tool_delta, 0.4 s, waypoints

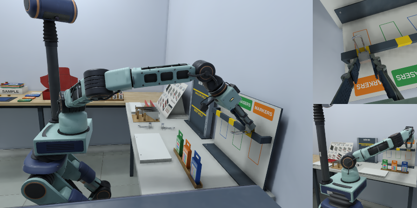R 359 249 707, 72 68 15, -20 -1 98, 31. Base. Camera 505, 1 26 96, 100 -5 0

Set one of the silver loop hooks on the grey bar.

R507500510501512500470 B500499500
